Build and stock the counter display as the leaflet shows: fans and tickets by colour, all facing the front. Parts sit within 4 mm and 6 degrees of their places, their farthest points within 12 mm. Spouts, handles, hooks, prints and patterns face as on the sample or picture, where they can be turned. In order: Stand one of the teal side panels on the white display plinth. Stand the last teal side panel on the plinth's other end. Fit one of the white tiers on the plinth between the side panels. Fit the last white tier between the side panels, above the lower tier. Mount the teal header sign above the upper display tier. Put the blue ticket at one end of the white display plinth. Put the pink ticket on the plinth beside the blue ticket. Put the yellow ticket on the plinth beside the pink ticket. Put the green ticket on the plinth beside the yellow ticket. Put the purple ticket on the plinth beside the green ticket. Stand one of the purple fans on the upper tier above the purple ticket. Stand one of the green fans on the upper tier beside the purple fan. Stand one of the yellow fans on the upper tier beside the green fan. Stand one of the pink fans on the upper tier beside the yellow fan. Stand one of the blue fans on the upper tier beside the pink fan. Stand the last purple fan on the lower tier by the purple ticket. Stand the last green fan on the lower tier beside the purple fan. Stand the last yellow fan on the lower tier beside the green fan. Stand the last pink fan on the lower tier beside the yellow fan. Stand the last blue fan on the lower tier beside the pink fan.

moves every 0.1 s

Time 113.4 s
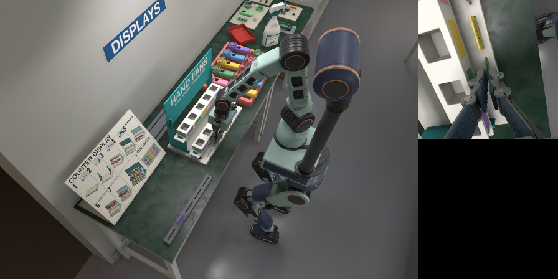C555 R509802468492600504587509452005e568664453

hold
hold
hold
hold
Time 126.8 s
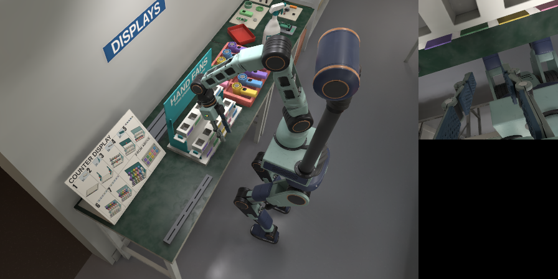C555 R518786464539590479548499588047e556668457

R505499503498493498500
R503499502
hold
hold
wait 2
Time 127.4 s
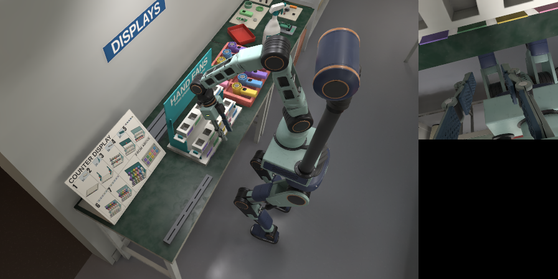C555 R519786464541589480544500590047e555668457

B500497500
B500494500
B500491500
B500489500
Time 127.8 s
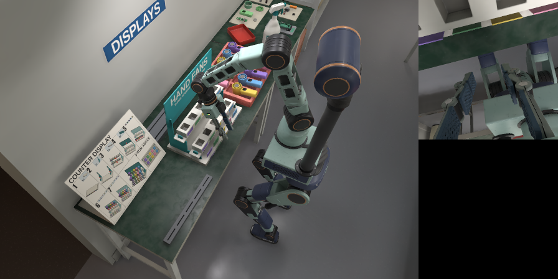C555 R520786466541589480544500590047e556668459

B500486500
B500483500
B500480500
B500478500
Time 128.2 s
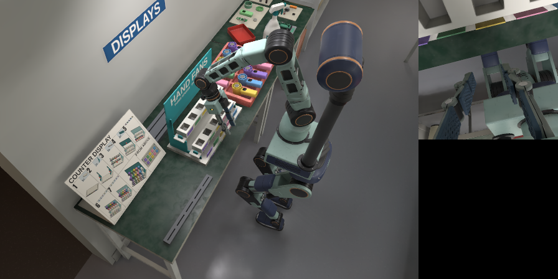C555 R524786474541589480544500590047e559668466

B500476500
B500474500
B500472500
B500469500
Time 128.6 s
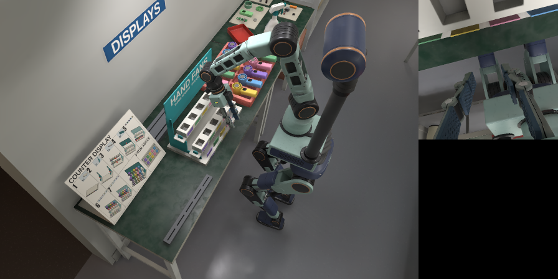C555 R529786483541589480544500590047e564668476

B500468500
B500466501
B500465501
B500464500
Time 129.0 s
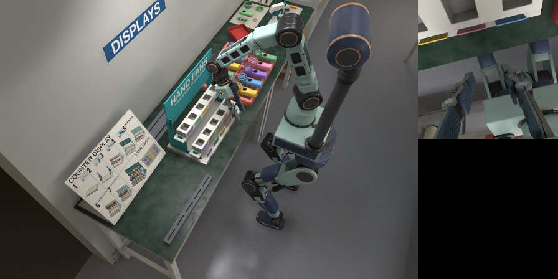C555 R536786497541589480544500590047e571668489

B500463500
B500462500
B500460500
B500460500
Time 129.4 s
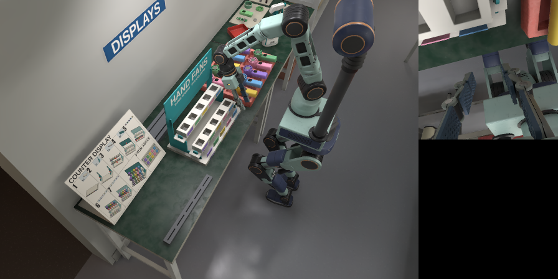C555 R543786510541589480544500590047e578668504

B500460500
B500460500
B500460500
B500462500
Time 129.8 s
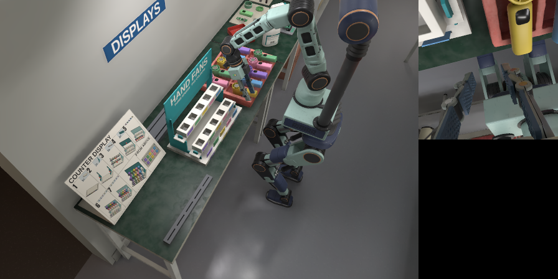C555 R552786528541589480544500590047e586668519

R500500499 B500462500
B500462501
B500463501
B500465500
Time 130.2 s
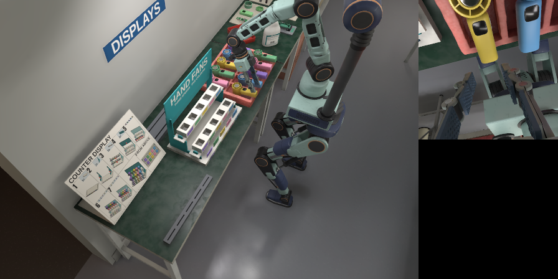C555 R559786542541589480544500590047e594668534

B500467500
B500469500
B500470500
B500471500
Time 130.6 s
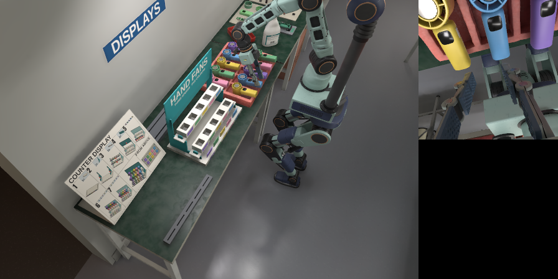C555 R565786554541589480544500590047e600668546

B500473500
B500477500
B500479500
B500481500
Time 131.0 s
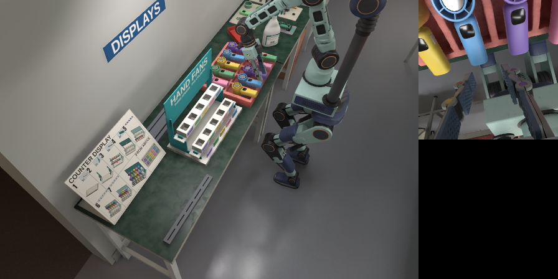C555 R569786563541589480544500590047e605668556

B500483500
B500487500
B500490500
B500492500
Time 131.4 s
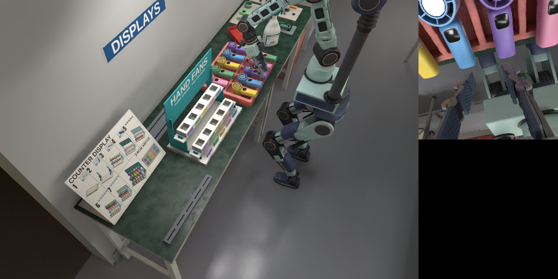C555 R572786568541589480544500590047e608668561

B500494500
hold
hold
hold
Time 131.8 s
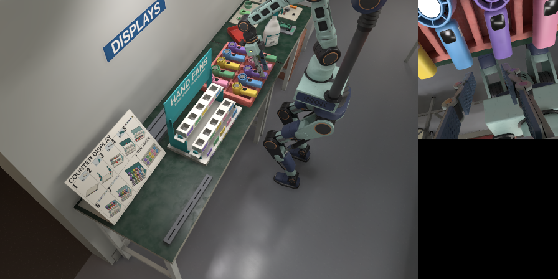C555 R573786569541589480544500590047e609668563

hold
hold
R497501504
R493501509
R487501517
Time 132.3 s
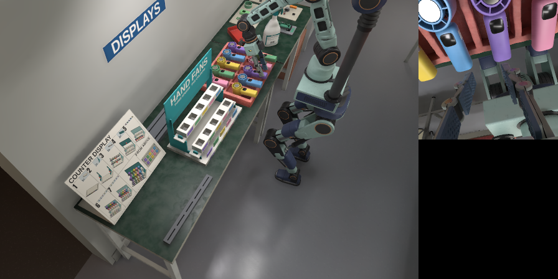C555 R572786570541589480544500590047e607669563

R482500524
R480501528
R481502527
R488505519
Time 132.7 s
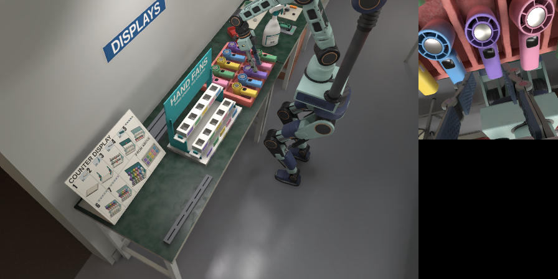C555 R564787581541589480544500590047e599673566

R494507510
R498505503
hold
hold
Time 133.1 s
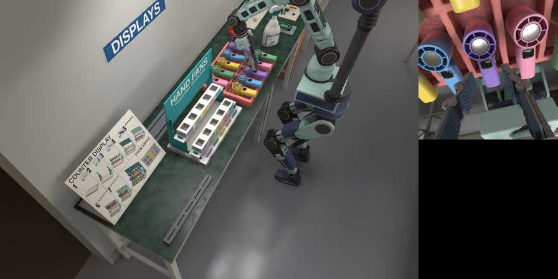C555 R562789585541589480544500590047e596675567

hold
R503504498
R506510497
R510519494500501500500
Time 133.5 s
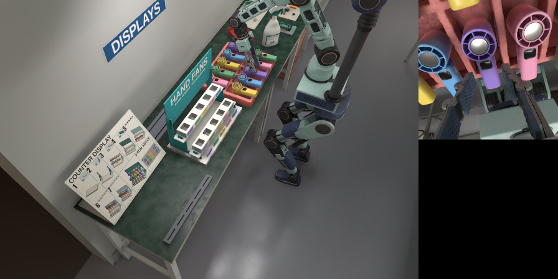C555 R563792584541589480544500590047e596675567

R512524493
R510521495
R507514497
R503507498
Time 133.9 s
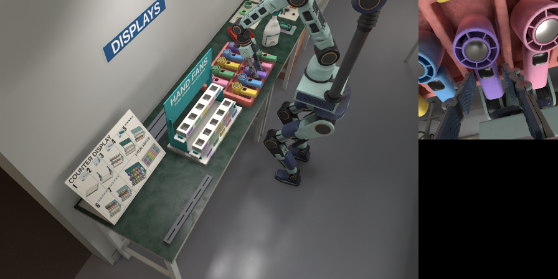C555 R567800582541589480545500589047e594676567

hold
R500500500
R500500501500500500477
hold
hold
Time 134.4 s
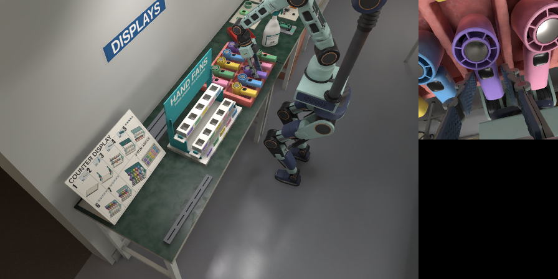C555 R567800582541589480545500589041e594676567

hold
hold
hold
hold
hold
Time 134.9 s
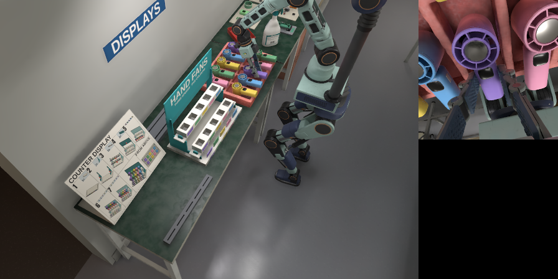C555 R567800582541589480545500589034e594676567

R500493500
R500485499
R499475499
R497469496501500502500
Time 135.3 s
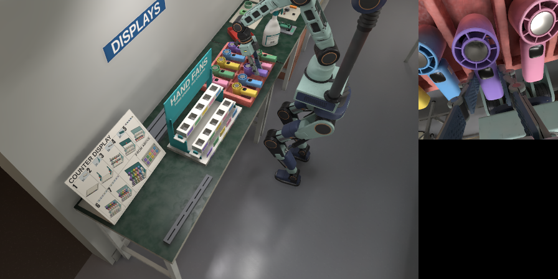C555 R567796581541589480545500589034e598674567

R489466486503500506500
R481467474505500510500
R474475465507500513500
R470481460508501515500
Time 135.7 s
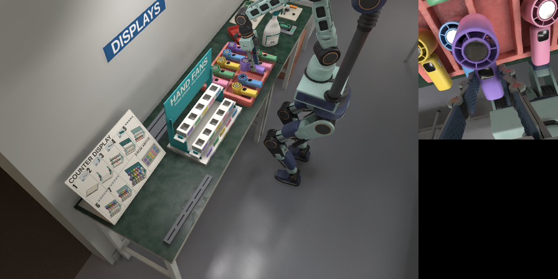C555 R560781572528595487545499589034e611667563

R469486458508501516500
R468489458507500517500
R467491457508500517500
R468491456508500517500
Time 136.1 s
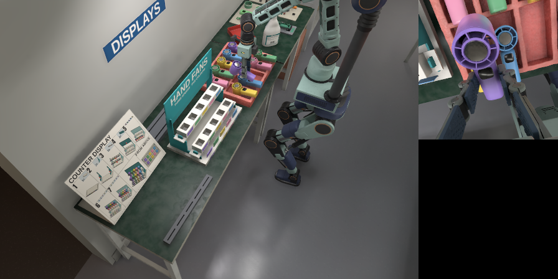C555 R546776554505600499546499589034e620664558

R468492456508500517500
R469492458508501517500
R470492457508501516500
R470492456508500516500e497505475
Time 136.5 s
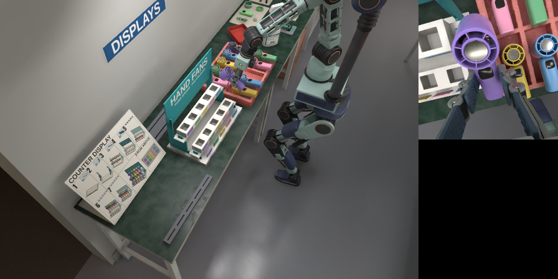C555 R534773537483598511547498588034e621665551

R470491455508500517500
R471491456508500517500
R470490457508500517500
R470489456508500517500
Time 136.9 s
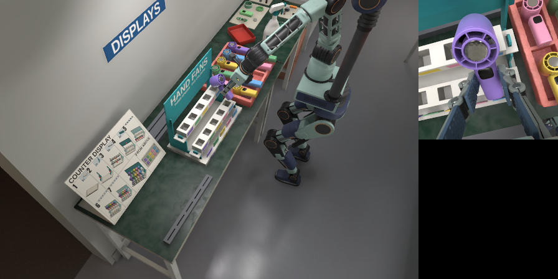C555 R521770518460589523547499588034e618669537

R471489457508500517500
R470489457509500517500
R469490458509500517500
R469491457509500517500
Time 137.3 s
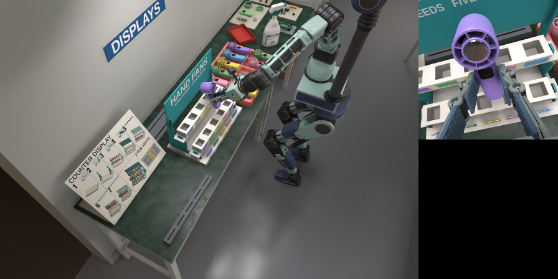C555 R507765496438571535548499588034e614679519

R469492458508500517500
R468492460508500517500
R466493460509500517500
R465496461509500516500
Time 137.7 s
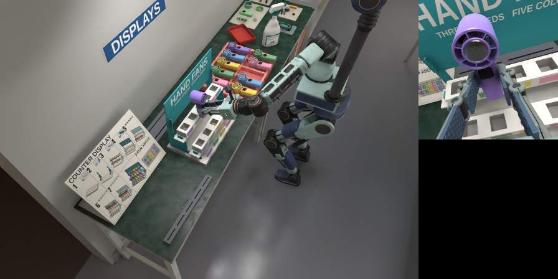C555 R493761478424549543549499587034e609698501

R466500465507499513500
R469502473504499509500
R476505484502499505500
R484507495
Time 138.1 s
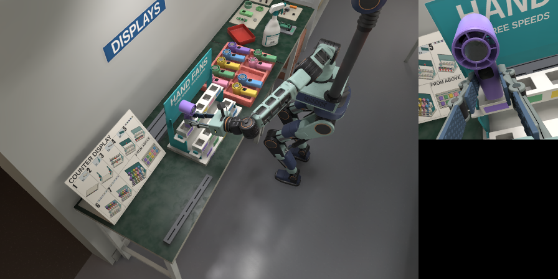C555 R480762465418535545548500587034e600721492

R491504501
hold
hold
hold
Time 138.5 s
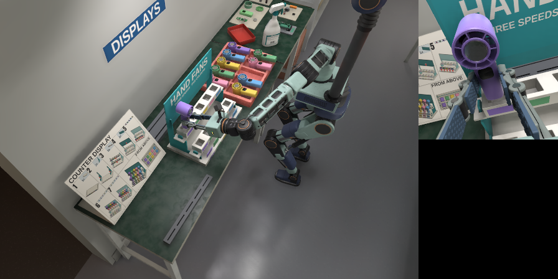C555 R477764465418534545548500588034e598723493

R498503502
R496507504499501499500
R496511504
R497513503
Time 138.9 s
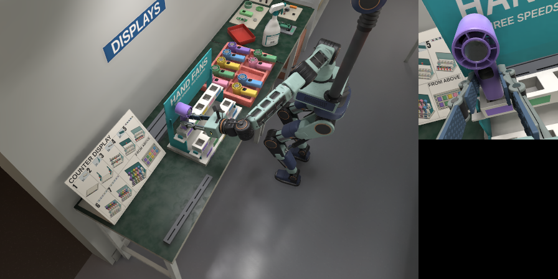C555 R476766466418536546549500587034e596725493

R499515501
R500517500
R501516499
R500512500
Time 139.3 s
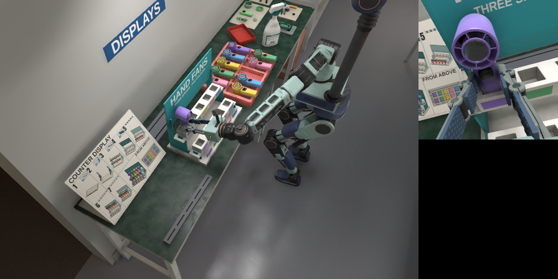C555 R476773466418535546549500587034e596728492

R500506500
hold
hold
hold
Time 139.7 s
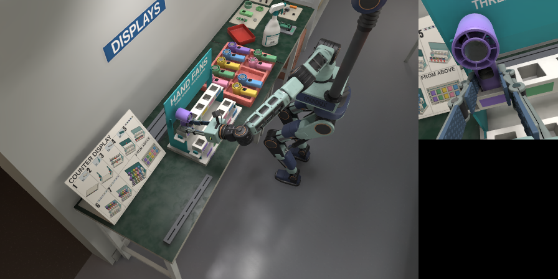C555 R476775466418535546549500587034e596729492

R500501500500500499511
hold
hold
hold
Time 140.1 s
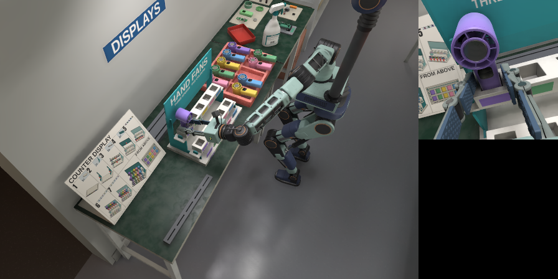C555 R476775466419536546549500587045e596729492

hold
hold
hold
hold
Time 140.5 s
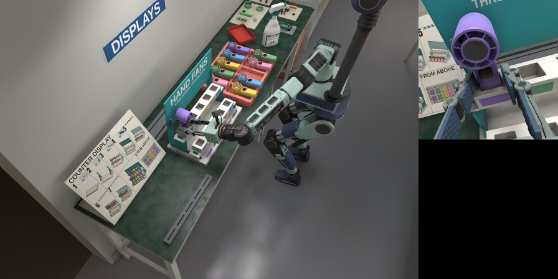C555 R476775466419536546549500587045e596729492

hold
hold
hold
hold
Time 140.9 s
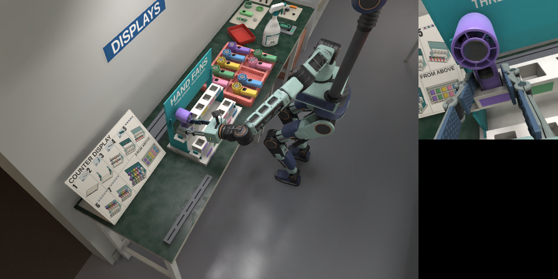C555 R476775466419536546549500587045e596729492

hold
hold
hold
hold
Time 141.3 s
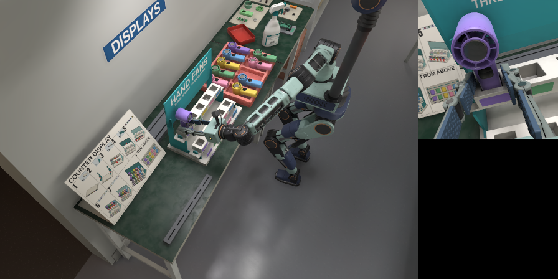C555 R476775466419536546549500587045e596729492

R506497497
R513494493
R521491488
R527490487
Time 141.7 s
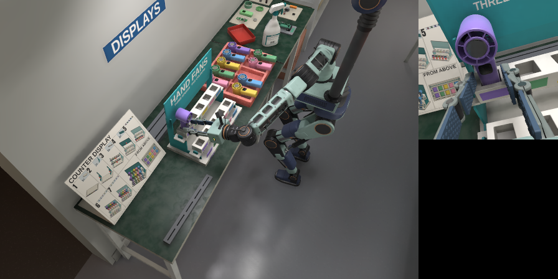C555 R481773463418536545549500587045e599726491

R535496496498500496500
R541503508495500492500
R542509521493500487500
R542513531492500484500
